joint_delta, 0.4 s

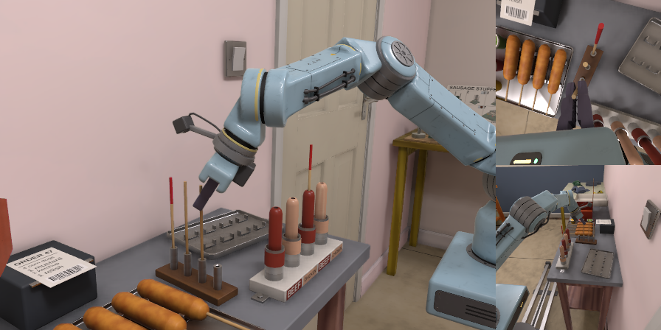R joints -35 50 49 67 135 -73 84, 473 574 157, 46 23 -86, 46 -89 1, 3. Torso joints 430. Base. Camera 36 1100 386, 54 -81 -24, -83 -56 1

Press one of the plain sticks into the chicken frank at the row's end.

R495489507466532465480497 B500500500
